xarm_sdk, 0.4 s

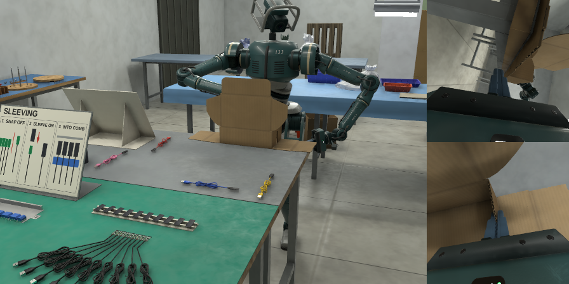R 461 -123 846, 61 -2 -79, -3 -100 0, 2. L 347 236 770, 58 -80 -18, 10 -15 98, 0. Base. Camera 2350 580 1436, -88 -36 -31, -37 93 -2
right.set_servo_cartesian([461.2, -123.2, 845.9, -180.0, -37.5, -1.7])
right.set_gripper_position(16)
left.set_servo_cartesian([347.1, 236.0, 770.4, 100.2, -0.3, 36.0])
left.set_gripper_position(0)
base.move(0.0, 0.0, 0.0)

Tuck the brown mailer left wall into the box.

right.set_servo_cartesian([465.1, -125.0, 836.1, -180.4, -37.9, -1.6])
right.set_gripper_position(0)
left.set_servo_cartesian([375.6, 225.5, 764.2, 100.5, -0.3, 36.0])
